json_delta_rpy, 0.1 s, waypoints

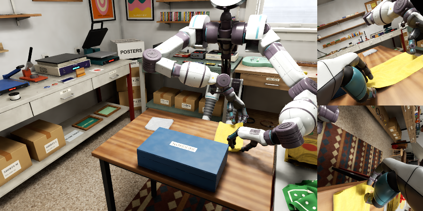R 471 189 835, 65 23 -72, -62 70 -34, 26, tips 21 35 153, 30 81 154, 6 81 154. L 716 236 832, -26 -32 -91, 1 94 -34, 26, tips 22 -35 153, 30 -81 154, 6 -81 154. Base. Camera 1655 294 1456, -80 -42 -42, -45 89 -2

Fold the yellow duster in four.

{"right": {"position": {"x": -5.1, "y": 6.7, "z": 0.0}, "rotation": {"roll": -0.1, "pitch": -0.1, "yaw": -0.2}, "thumb": {"thumb_x": 0.6, "thumb_y": -0.6, "thumb_z": -0.5}, "index": {"index_x": -0.3, "index_y": 0.7, "index_z": -0.1}, "middle": {"middle_x": 0.0, "middle_y": -0.2, "middle_z": -0.1}}, "left": {"position": {"x": -0.3, "y": 7.3, "z": 0.1}, "rotation": {"roll": 0.9, "pitch": -0.1, "yaw": 0.0}, "thumb": {"thumb_x": 0.0, "thumb_y": -0.7, "thumb_z": -0.1}, "index": {"index_x": 0.3, "index_y": 0.0, "index_z": -0.2}, "middle": {"middle_x": 0.0, "middle_y": -0.2, "middle_z": -0.2}}, "base": {"forward": -0.1, "left": -0.1, "turn_left": 0.0}}
